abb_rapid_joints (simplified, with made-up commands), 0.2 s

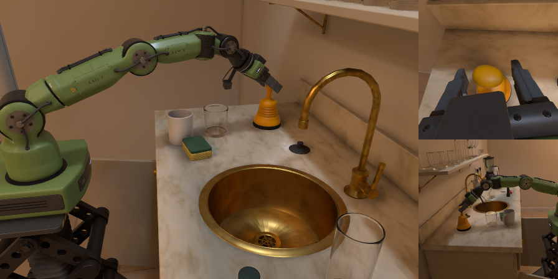R joints -16 63 -2 33 -2 33 2, 732 196 148, 75 21 -63, 27 -96 0, 69. Torso joints 203. Camera 363 -807 468, 14 88 -45, 99 -16 -1
MoveAbsJ [-15.6,63.3,-2.0,32.5,-2.0,33.1,1.9], v10, fine, tool0;
g_MoveTo 69.0;
Set_torso [203.4];

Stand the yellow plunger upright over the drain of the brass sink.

MoveAbsJ [-15.6,62.9,-2.0,33.1,-2.0,32.9,1.9], v20, fine, tool0;
